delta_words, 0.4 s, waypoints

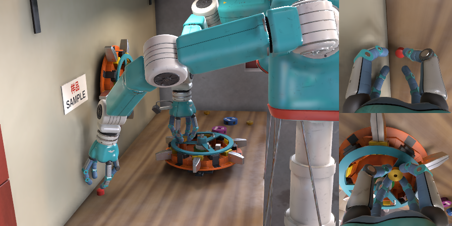R 24 493 1350, 1 100 0, 44 0 90, 23, tips 0 -18 123, 19 0 123, 0 18 124, -18 0 123. L -229 545 1164, -27 96 7, 81 19 55, 40, tips 0 27 123, 27 0 124, 0 -27 123, -27 0 124. Base. Camera 592, -1 29 96, 100 5 0

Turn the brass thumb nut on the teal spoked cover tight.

R right 0 cw 18 close 17t500518490i477500487m500474484r524500486 L right 1 down 11 away 1 close 2t500498500i498500500m500502500r502500500 B500500500
